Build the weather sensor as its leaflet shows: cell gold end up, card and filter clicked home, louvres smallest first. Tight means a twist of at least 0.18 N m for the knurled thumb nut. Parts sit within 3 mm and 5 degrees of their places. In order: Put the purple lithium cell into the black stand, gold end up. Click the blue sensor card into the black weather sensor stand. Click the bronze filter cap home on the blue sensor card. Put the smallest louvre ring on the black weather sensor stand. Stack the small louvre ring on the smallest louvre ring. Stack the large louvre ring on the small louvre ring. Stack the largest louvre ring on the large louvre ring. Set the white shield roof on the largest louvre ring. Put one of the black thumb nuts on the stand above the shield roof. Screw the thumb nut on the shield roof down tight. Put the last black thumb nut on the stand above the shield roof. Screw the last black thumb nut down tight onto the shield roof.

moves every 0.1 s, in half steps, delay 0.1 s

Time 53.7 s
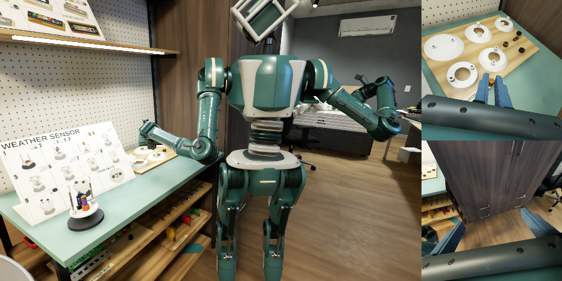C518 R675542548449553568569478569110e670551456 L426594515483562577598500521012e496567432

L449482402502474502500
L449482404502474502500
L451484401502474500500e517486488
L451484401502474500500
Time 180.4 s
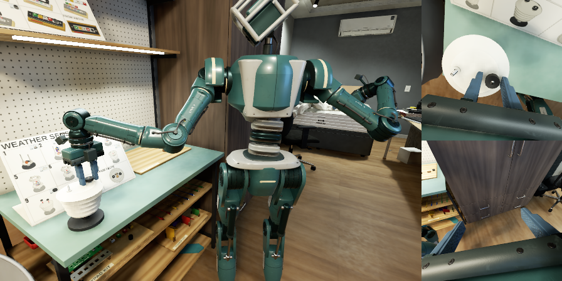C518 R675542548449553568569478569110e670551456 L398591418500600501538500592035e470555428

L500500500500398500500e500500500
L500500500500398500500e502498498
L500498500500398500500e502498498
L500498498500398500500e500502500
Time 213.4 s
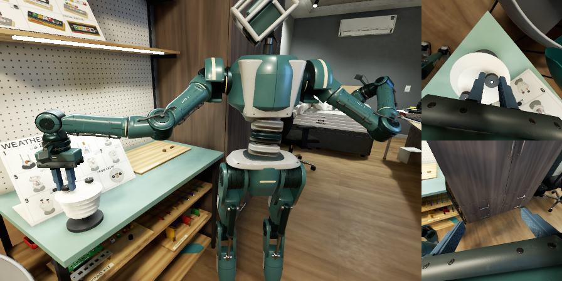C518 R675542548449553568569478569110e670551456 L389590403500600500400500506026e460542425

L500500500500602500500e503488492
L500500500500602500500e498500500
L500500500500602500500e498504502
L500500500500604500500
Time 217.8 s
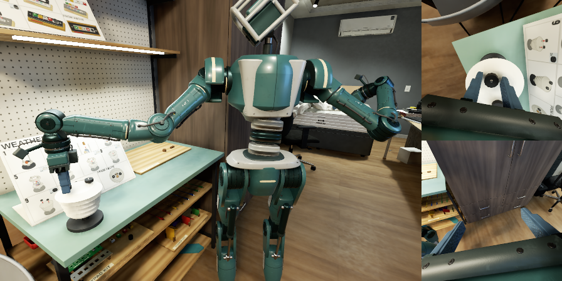C518 R675542548449553568569478569110e670551456 L389590403500600500442500581035e458546430

L500500498500392500500
L500500500500390500500e502498498
L500500502500390500500
L500500500500392500500e502498498
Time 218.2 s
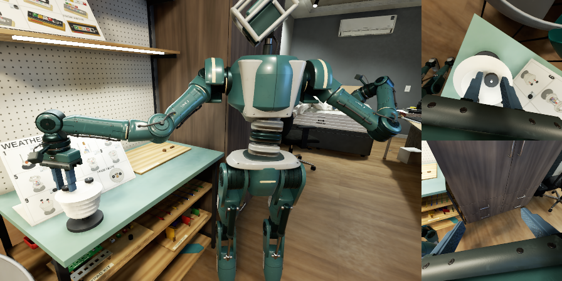C518 R675542548449553568569478569110e670551456 L389590403500600500401500512035e458547430

L500500500500394500500
L500500498500392498500e498498502
L500500502500392500500e500498498
L500498500500392500500
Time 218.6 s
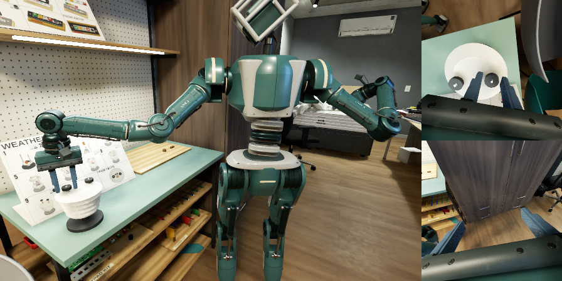C518 R675542548449553568569478569110e670551456 L389590403500600500423500436035e458547430

L500500500500392500500
L500500502500400500500
L500500500500438500500
L500500500500478500500
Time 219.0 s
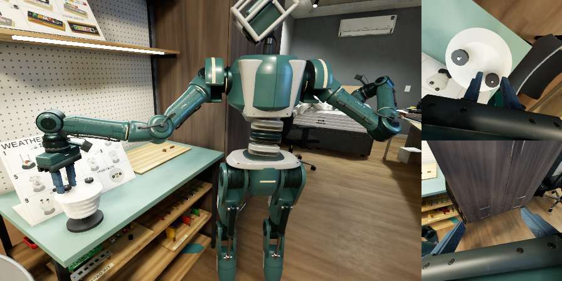C518 R675542548449553568569478569110e670551456 L389589403500600500487500401035e457548431

hold
hold
L500500500500506500484
L500500500500518500500
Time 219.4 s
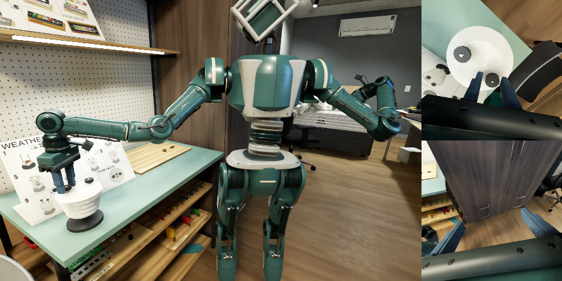C518 R675542548449553568569478569110e670551456 L389590403500600500491500400035e457548432

L500500498500554500500
L500500500500590500500
L500500500500604500500e508488485
L500500500500606500493
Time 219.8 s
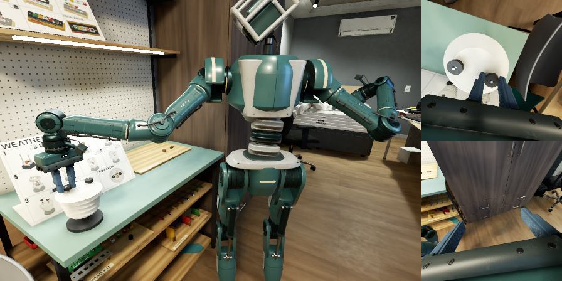C518 R675542548449553568569478569110e670551456 L389590403500600499445499416026e458546429

L500500500500608500504
L500500500500608500500e506486487
L500500500500608500500
L500500500500608500500
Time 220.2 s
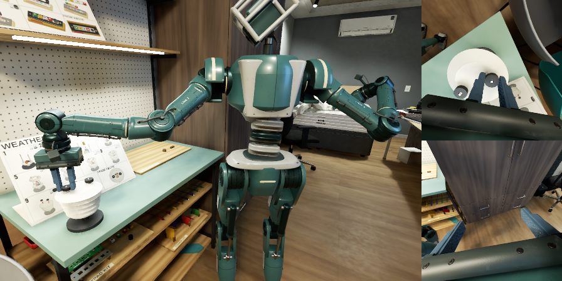C518 R675542548449553568569478569110e670551456 L389590403500600500402499482026e460543426

L500500500500608500500e503486490
L500500500500608500500
L500500500500610500500e499494496
L500500500500608500500e498500500
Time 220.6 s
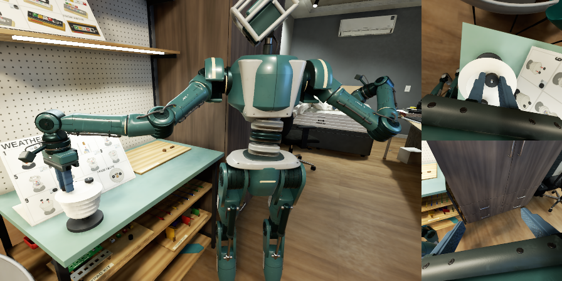C518 R675542548449553568569478569110e670551456 L389590403500600500420500560026e461540424

L500500500500608500500e498500500
L500500500500608500500e498500500
L500500500500608500500
L500500500500608500500e498500500
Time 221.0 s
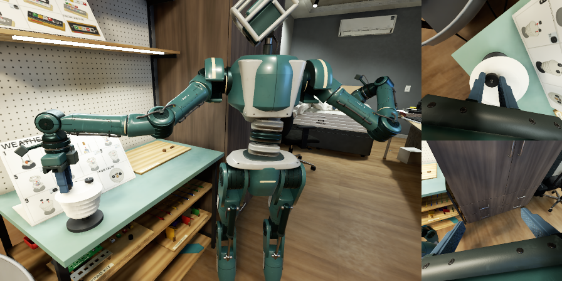C518 R675542548449553568569478569110e670551456 L389590403500600500489500599026e461540424

L500500500500608500500e498504502
L500500500500608500500e498502502
L500500500500608500500e498500500
L500500500500608500500e498498498
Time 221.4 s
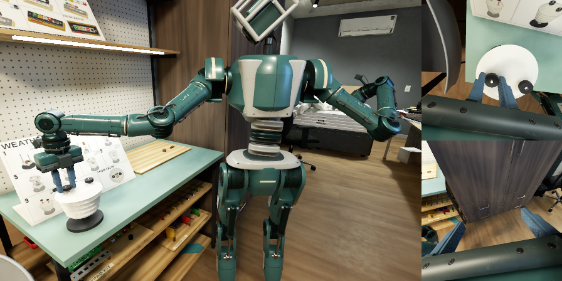C518 R675542548449553568569478569110e670551456 L389590403500600500565500576026e461539424

L500500500502608500500e498500502
L500500500500608500500
L500500500500608500500e498502500
L500500500500608500500
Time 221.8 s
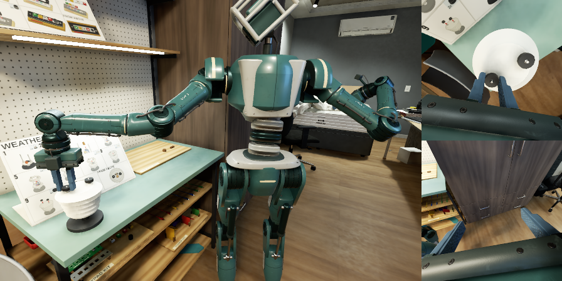C518 R675542548449553568569478569110e670551456 L389590403500600500600500504025e461539423

L500500500500608500500e500504502
L500500500500608500500e499504504
L500500500500608500500
L500500500500600500500e501488492
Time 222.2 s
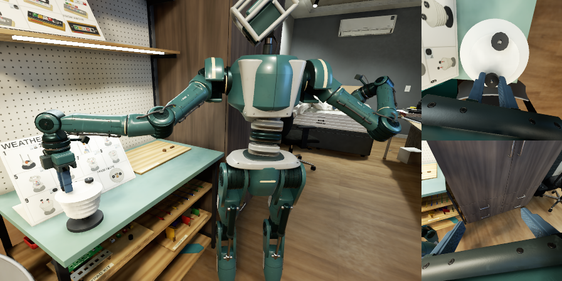C518 R675542548449553568569478569110e670551456 L389590403500600500571500430025e461540424

L500500500500562500500
L500500500500522500500
hold
hold
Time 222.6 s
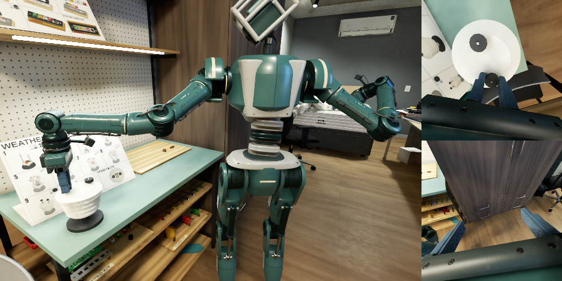C518 R675542548449553568569478569110e670551456 L389590403500600500540500408025e461538423

L500500500500494500510
L500500500500482500500
L500500500500448500500
L500500502500412500500e497514508
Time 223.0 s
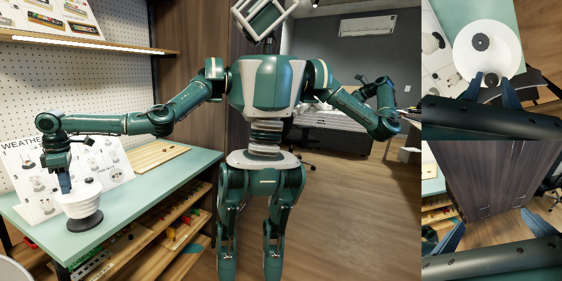C518 R675542548449553568569478569110e670551456 L389590403500600500550500413035e461538423

L500500502500394500500
L500500500500392498500e492514513
L500500500500392498500
L500502500500392500500e494518513
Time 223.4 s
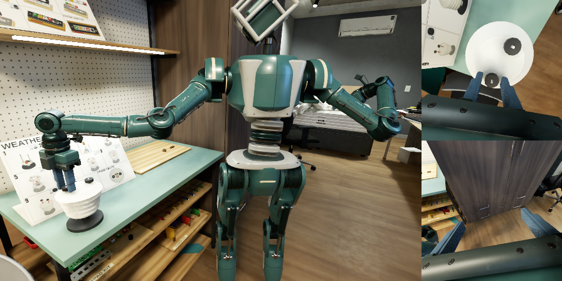C518 R675542548449553568569478569110e670551456 L389590403501600500596499474035e460541425

L500500500500392500500
L500500502500392500500e494516515
L500500500498392500500
L500500500498392500500e492518517
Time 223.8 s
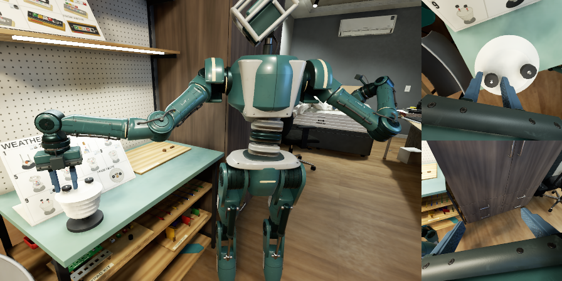C518 R675542548449553568569478569110e670551456 L389590403500600501585500553035e459544428

L500500500500392500500e495510509
L498500500500392500500
L500500500500392500500e500498498
L500500502500392500500
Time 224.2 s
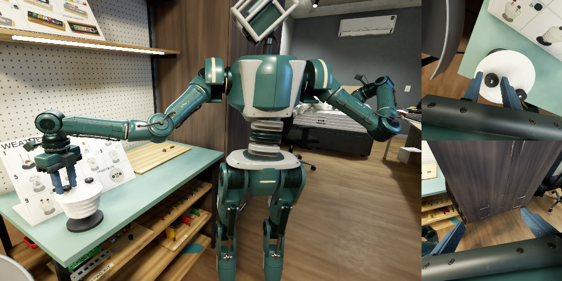C518 R675542548449553568569478569110e670551456 L389590403500600500519500598035e458546430

L500500500500392500500e500502500
L500502500500392500500e502500498
L500500498500392498500
L500500500500392500500e500498498
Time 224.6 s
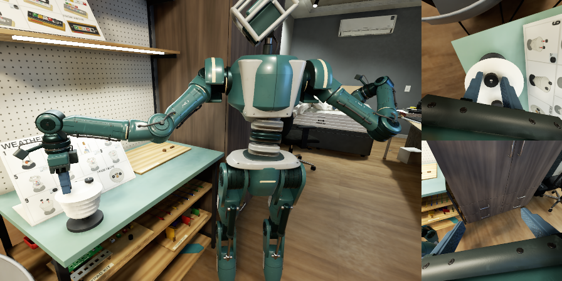C518 R675542548449553568569478569110e670551456 L389590403500600500441499581035e458546430

L500500502500392500500
L500500500500392500500e502502498
L500500500500392500500
L500500498500392498500e500498500
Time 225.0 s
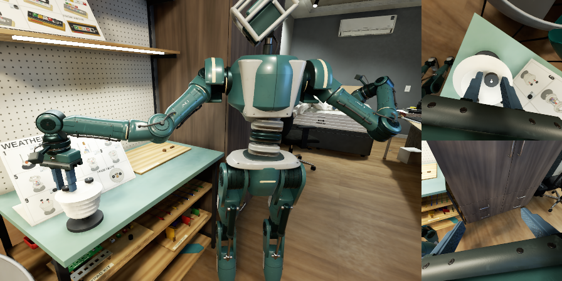C518 R675542548449553568569478569110e670551456 L389590403499600500401499512035e458547430

L500500500500392498500e500494498
L500500500500392500500
L500500500500392500500e502498498
L500500500500392500500
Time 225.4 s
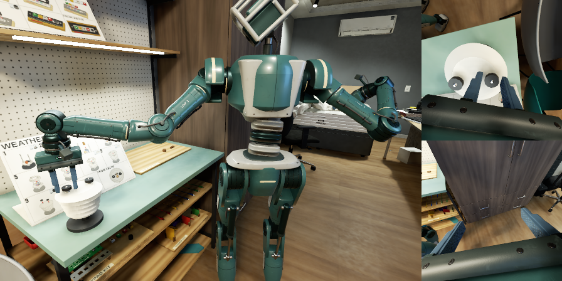C518 R675542548449553568569478569110e670551456 L389590403499600500423500436035e458547430

L502500500500392500500
L500500502500400500500
L498500500500436498500
hold
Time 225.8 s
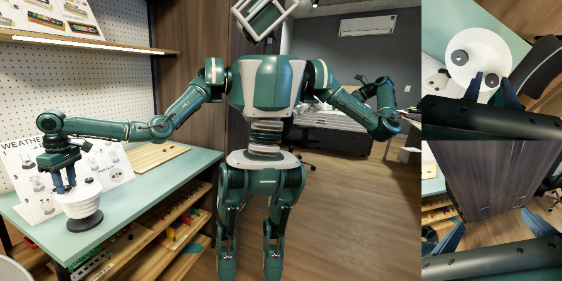C518 R675542548449553568569478569110e670551456 L389590403500600500488500401035e458548431

L500500500500496500500
hold
hold
L502500498500508500483
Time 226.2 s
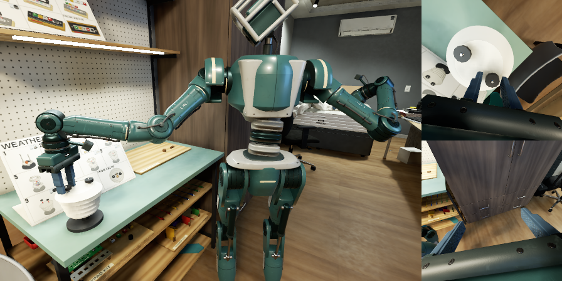C518 R675542548449553568569478569110e670551456 L389590403500600500493500400035e457548432

L502500498500518500500
L502500500500552500500e503498496
L500500500500590500500
L500500500500606500500
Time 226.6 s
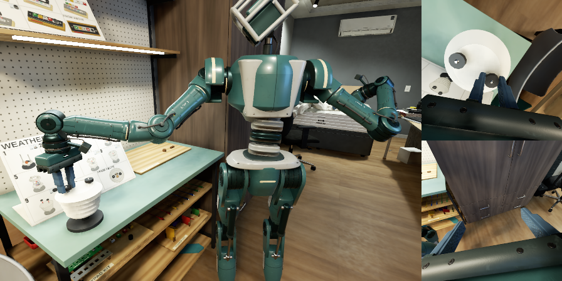C518 R675542548449553568569478569110e670551456 L389590403500600500465500406025e458547431

L500500500500608500500
L500500500500608500500e508488487
L500500500500608500500
L500500500500608500500
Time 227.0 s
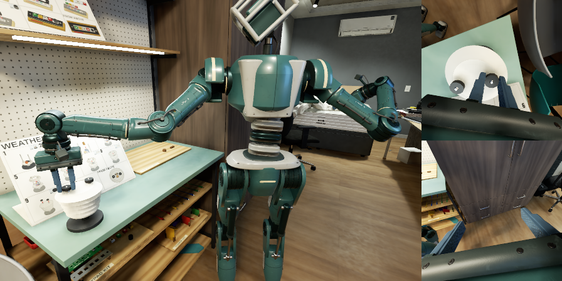C518 R675542548449553568569478569110e670551456 L389590402500600500407500462024e459544427

L500500500500608500500e507486489
L502500500500608500500
L502500500500608500500
L502500500500608500500e501496496
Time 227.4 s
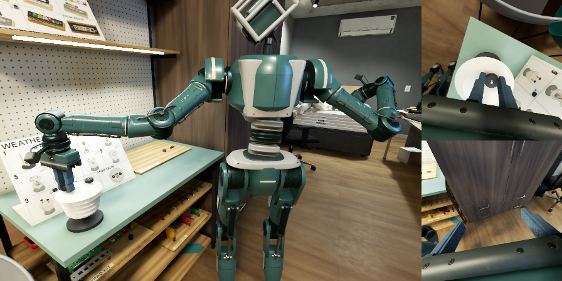C518 R675542548449553568569478569110e670551456 L389590403500600500409500542024e461541424

L502500500500608500500e498504502
L502500500500608500500e500500500
L502500500500608500500e500500500
L502500500500608500500
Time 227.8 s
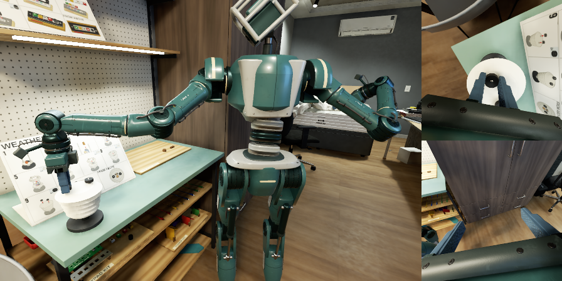C518 R675542548449553568569478569110e670551456 L389590403500600500468500595024e461540424

L502500500500608500500e500502500
L502500500500608500500e498504502
L502500500500608498500e499504504
L502500500500608498500e498498500
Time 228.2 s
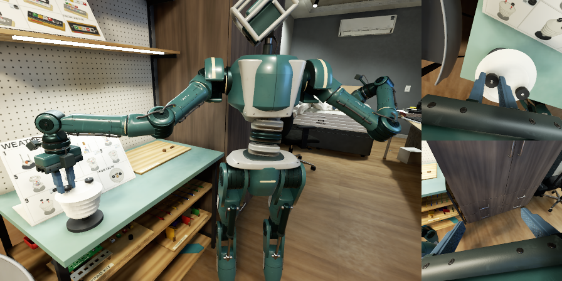C518 R675542548449553568569478569110e670551456 L389590403500600500548500588024e461540424

L502500500500610500500e500498498
L502500498500610500500e500502500
L502500498500608500500
L502500498500608500500e500502502
